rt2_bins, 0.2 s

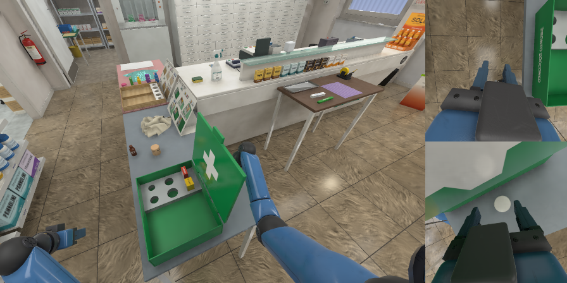R 600 -81 908, -4 50 -86, 100 6 -1, 76. L 369 461 972, 49 9 -87, 17 -98 0, 34. Base. Camera 113 -6 1626, 73 -6 -68, -8 -100 0

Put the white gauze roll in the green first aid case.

0 136 141 126 128 127 143 48 128 128 128 128 128 128 162 128 128 128
